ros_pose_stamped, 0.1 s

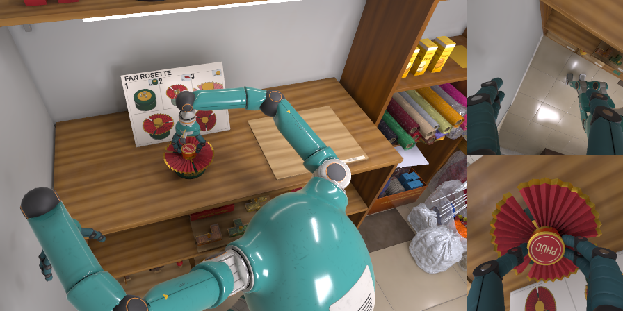R 575 -16 107, 0 1 -100, 73 68 1, 48, tips 0 -32 145, 12 33 146, -12 33 146. L 362 504 237, 0 0 -100, 0 -100 0, 126, tips 0 75 145, 12 -74 147, -12 -74 147. Base. Camera -184 494 1089, 47 -47 -74, -67 -74 5
right_pose: {position: {x: 0.5751, y: -0.0161, z: 0.1065}, orientation: {x: -0.401, y: -0.916, z: -0.005, w: 0.001}}
right_gripper: {position: 0.0483}
right_thumb: {thumb_x: 0.0000, thumb_y: -0.0323, thumb_z: 0.1449}
right_index: {index_x: 0.0115, index_y: 0.0329, index_z: 0.1462}
right_middle: {middle_x: -0.0115, middle_y: 0.0334, middle_z: 0.1459}
left_pose: {position: {x: 0.3622, y: 0.5037, z: 0.2370}, orientation: {x: 1.000, y: 0.000, z: 0.000, w: 0.000}}
left_gripper: {position: 0.1261}
left_thumb: {thumb_x: 0.0000, thumb_y: 0.0751, thumb_z: 0.1454}
left_index: {index_x: 0.0115, index_y: -0.0741, index_z: 0.1465}
left_middle: {middle_x: -0.0115, middle_y: -0.0741, middle_z: 0.1465}
base: {forward: 0.0000, left: 0.0000, turn_left: 0.000}

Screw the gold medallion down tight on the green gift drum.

right_pose: {position: {x: 0.5745, y: -0.0171, z: 0.1048}, orientation: {x: -0.623, y: -0.782, z: 0.000, w: 0.001}}
right_gripper: {position: 0.0338}
right_thumb: {thumb_x: 0.0000, thumb_y: -0.0060, thumb_z: 0.1362}
right_index: {index_x: 0.0115, index_y: 0.0119, index_z: 0.1413}
right_middle: {middle_x: -0.0115, middle_y: 0.0124, middle_z: 0.1410}
left_pose: {position: {x: 0.3624, y: 0.5034, z: 0.2370}, orientation: {x: 1.000, y: 0.000, z: 0.000, w: 0.000}}
base: {forward: -0.0001, left: 0.0000, turn_left: 0.000}
